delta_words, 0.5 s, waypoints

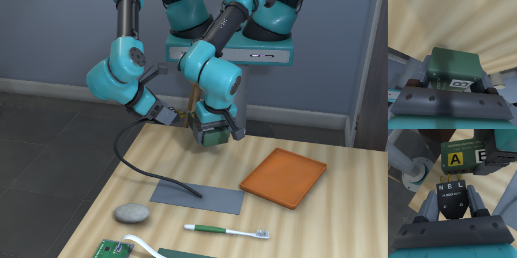R -78 600 1110, 69 66 31, 42 -1 -91, 53. L 47 647 1082, -10 96 28, -94 0 -34, 70. Camera 733, 0 51 86, 100 0 0

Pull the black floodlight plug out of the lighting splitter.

R left 60 up 23 away 4 cw 17 close 10 L left 9 down 64 near 24 cw 4 close 10
